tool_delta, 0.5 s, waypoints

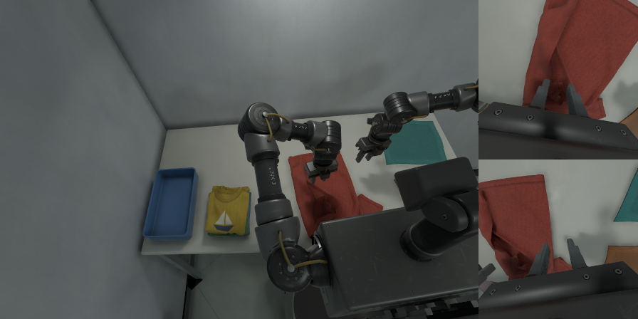R 380 958 597, -15 99 -3, 96 15 23, 34. L 184 958 513, -1 100 -1, 97 1 23, 34. Base. Camera 1074, -12 83 55, 99 14 0

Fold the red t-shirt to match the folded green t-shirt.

R384459516490498488500 L641517511505503488500 B500500500
